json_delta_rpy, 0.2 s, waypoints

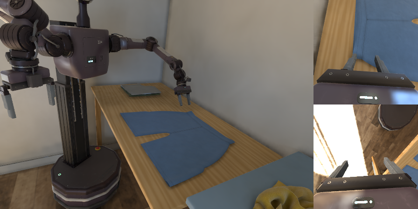R 366 -492 265, 0 0 -100, 0 100 0, 110. L 611 337 74, 46 -34 -82, -62 -78 -2, 55. Base. Camera 936 -776 528, -40 83 -39, 88 47 9

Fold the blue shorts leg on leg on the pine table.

{"right": {"position": {"x": -0.4, "y": -1.0, "z": -0.2}, "rotation": {"roll": 0.0, "pitch": -0.1, "yaw": 0.0}}, "left": {"position": {"x": 4.3, "y": 4.6, "z": -10.0}, "rotation": {"roll": -1.0, "pitch": 0.4, "yaw": 3.5}}, "base": {"forward": 0.1, "left": 0.1, "turn_left": 0.0}}
